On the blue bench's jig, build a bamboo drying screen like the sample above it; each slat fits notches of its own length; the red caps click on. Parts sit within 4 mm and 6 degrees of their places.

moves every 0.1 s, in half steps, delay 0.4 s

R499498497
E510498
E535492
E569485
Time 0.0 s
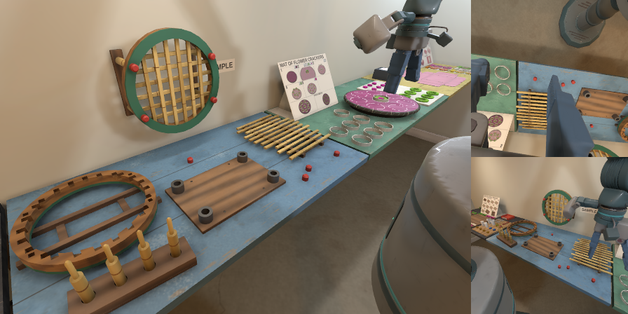C533 R608554420500600501416500446090e603417358

E600478
E616475
E614475
E593480
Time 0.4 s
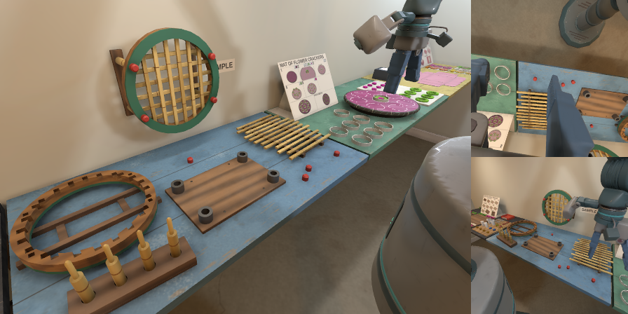C533 R608554421500600500416500446090e603417358

E559487
hold
hold
hold
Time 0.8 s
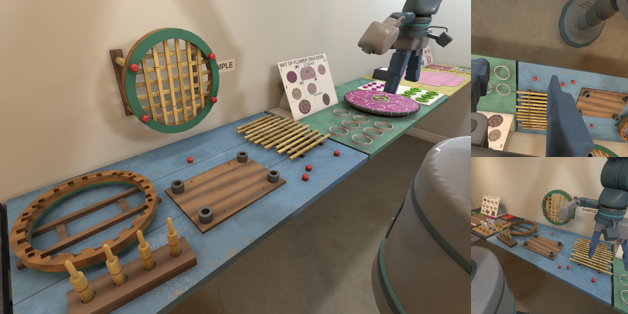C533 R608554420500600500416500446090e603417358

hold
hold
hold
E500502
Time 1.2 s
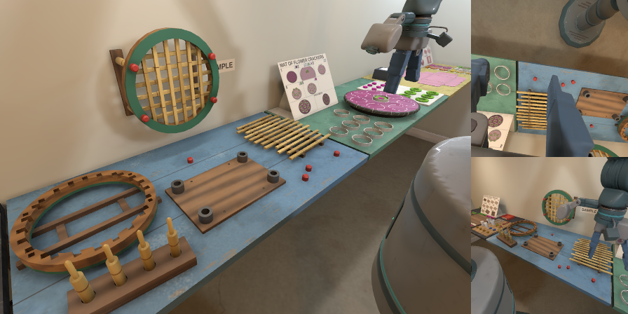C533 R608554420500600500416500446090e603417358

E500517
E500545
E500580
E500611
E500631
E500636
E500626
